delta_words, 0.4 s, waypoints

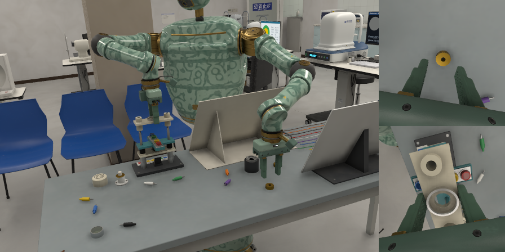R -160 396 1200, 0 100 0, 35 0 -94, 48. L 236 544 996, -1 100 0, -95 -1 -31, 43. Base. Camera 603, -2 34 94, 100 7 0

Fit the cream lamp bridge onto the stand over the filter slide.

R down 39 tipaway 0 close 10 L right 0 B500500500
